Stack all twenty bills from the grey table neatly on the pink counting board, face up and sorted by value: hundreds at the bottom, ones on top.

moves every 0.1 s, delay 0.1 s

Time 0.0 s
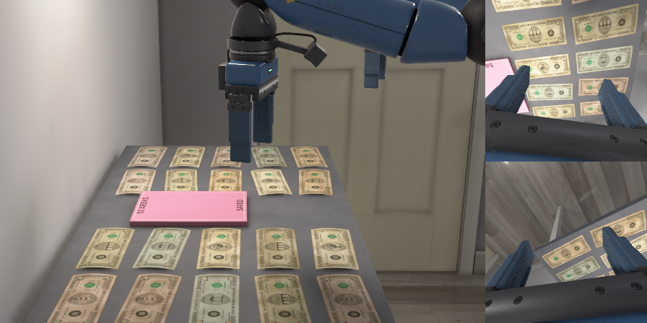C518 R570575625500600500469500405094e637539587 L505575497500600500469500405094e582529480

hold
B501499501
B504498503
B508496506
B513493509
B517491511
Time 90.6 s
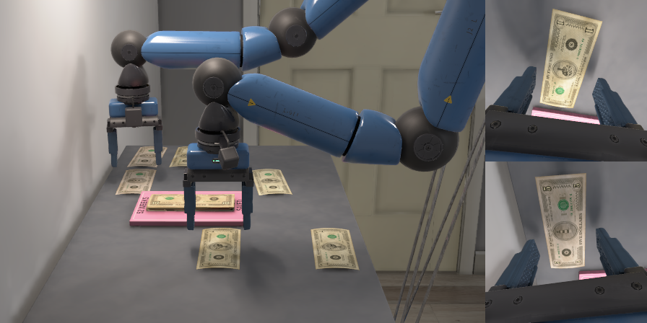C518 R446612599500600500599500511078e525546605 L491612516500600501400500497078e569573506

R500500500500506500500
hold
hold
hold
R501509500500501500500
R501518500
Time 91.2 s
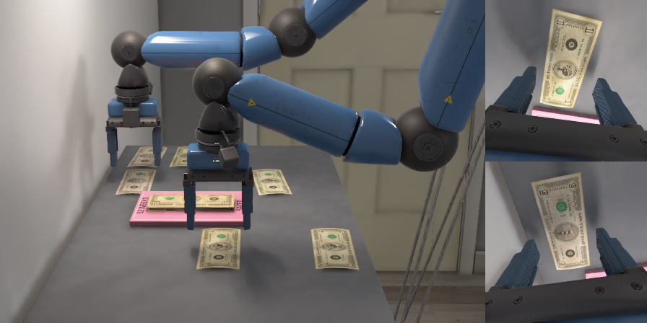C518 R446612599500600500600500503078e525546606 L491612516500600501400500497078e569573506

R500520500
R500517499
R501511499
R500504500500500500476
R500501500
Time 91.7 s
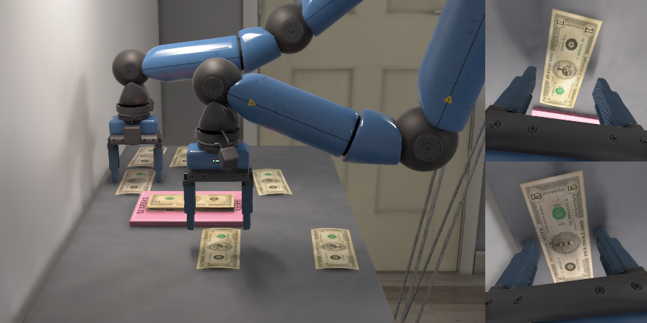C518 R446621599500600500600500502078e523544605 L491612516500600501400500497078e569573506

R500501500
hold
hold
hold
hold
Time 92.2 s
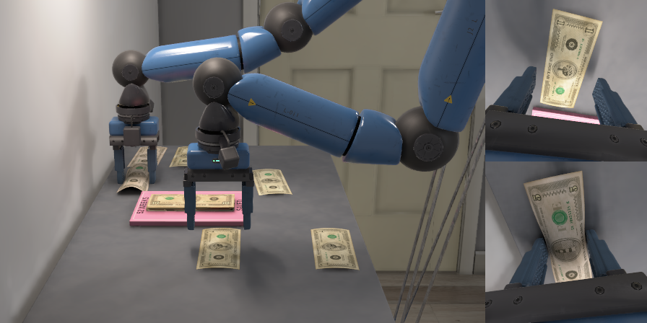C518 R446621599500600500600500502054e523543605 L492612516500600501400500497078e569573506

R501496500500497500500
R501491500500492500500
R501483499500487500500
R503478497500483500500
R505477494500481500500
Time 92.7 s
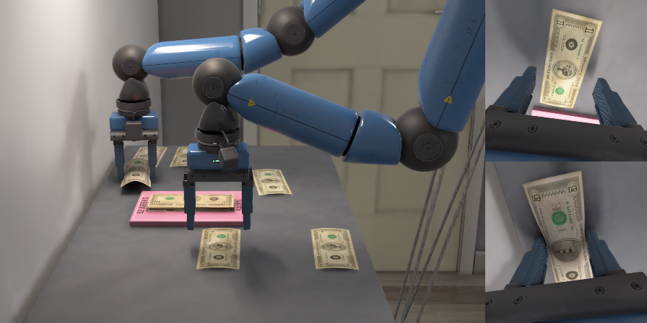C518 R446616598500600500599500517054e526546605 L491612516500600501400500497078e569573506

R508480490500481500500
R512486485500481499500
R515490480500481499500
R518494475500481500500
R521497471500481500500
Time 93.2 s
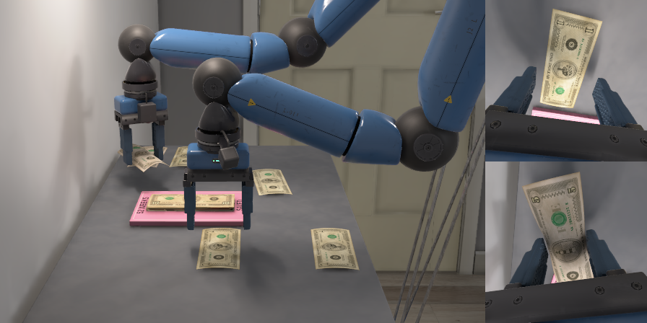C518 R451608592500600500587500549054e530551603 L491612516500600501400500497078e569573506

R523499469500481500500
R524500468500481500500
R525501468500481500500
R524501468500482499500
R522502470500482499500
